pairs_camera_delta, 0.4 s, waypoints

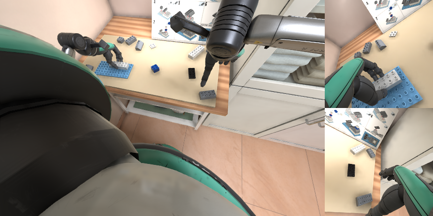R 162 -123 389, 8 44 90, 56 -76 32, 96, tips 15 -12 123, 21 106 124, 4 106 125, -13 107 122, -28 104 102. L -230 -231 602, 17 43 89, -25 89 -38, 25, tips 16 -25 124, 26 -65 126, 5 -64 125, -10 -43 56, -22 -41 51. Base. Camera 465, -8 -44 -90

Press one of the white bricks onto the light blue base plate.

R: position x=+1 y=+0 z=+0 | L: position x=+1 y=+5 z=+11 rotation rx=-0.2 ry=-0.1 rz=-0.1 grip=-15 thumb thumb_x=+5 thumb_y=-41 thumb_z=-18 index index_x=-5 index_y=+24 index_z=-10 middle middle_x=+0 middle_y=+18 middle_z=-8 ring ring_x=+0 ring_y=+0 ring_z=+0 little little_x=+0 little_y=+0 little_z=+0 | base forward=+0 left=+1 turn_left=+0.0
